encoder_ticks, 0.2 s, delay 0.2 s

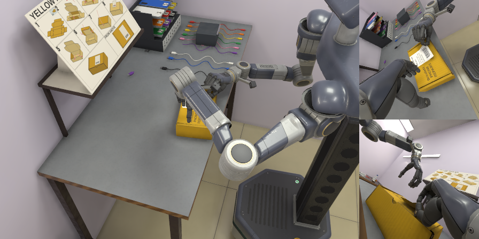R joints 94 25 -108 106 117 -36 -88, 453 -39 93, 50 72 -49, 28 40 87, 0, tips 17 38 108, 19 49 109, 7 45 63, -10 43 56, -22 41 51. L joints 40 89 -77 84 106 -80 -38, 495 118 148, -2 13 -99, -15 98 14, 76, tips 15 -2 124, 21 -92 125, 4 -92 125, -12 -92 121, -28 -94 108. Torso joints 537. Base. Camera 319 954 1005, 17 -67 -73, -97 -23 -2
3123,2334,823,3258,3380,1633,1047,0,17,38,108,19,49,109,7,45,63,-10,43,56,-22,41,51,2506,3066,1177,3001,3252,1137,1619,76,15,-2,124,21,-92,125,4,-92,125,-12,-92,121,-28,-94,108,537,0,0,2048

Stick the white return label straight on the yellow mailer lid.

3127,2335,816,3262,3379,1636,1048,0,22,60,91,23,32,95,7,46,63,-11,43,56,-21,41,51,2506,3066,1177,3001,3252,1137,1619,76,15,-2,125,21,-93,125,4,-92,125,-12,-92,121,-28,-94,107,537,0,0,2048
